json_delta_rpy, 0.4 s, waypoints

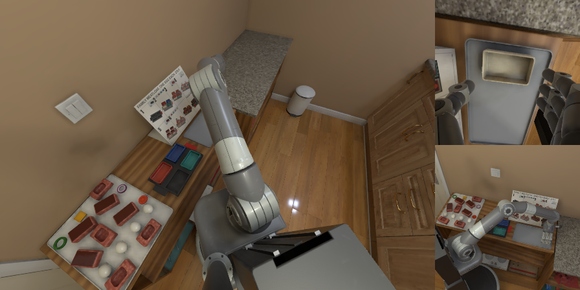R 747 -129 79, -1 0 -100, -66 -75 1, 119, tips 0 -72 176, 30 70 178, 0 70 178, -30 70 178. Base. Camera 6 133 789, 51 -19 -84, -34 -94 0

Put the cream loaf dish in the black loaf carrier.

{"arm": {"position": {"x": 15.1, "y": -13.1, "z": -16.5}, "rotation": {"roll": -0.2, "pitch": -0.4, "yaw": -4.0}, "thumb": {"thumb_x": 0.0, "thumb_y": 0.3, "thumb_z": 0.0}, "index": {"index_x": 0.0, "index_y": 0.4, "index_z": -0.1}, "middle": {"middle_x": 0.0, "middle_y": 0.4, "middle_z": 0.0}, "ring": {"ring_x": 0.0, "ring_y": 0.4, "ring_z": -0.1}}, "base": {"forward": 0.1, "left": 0.0, "turn_left": 0.0}}
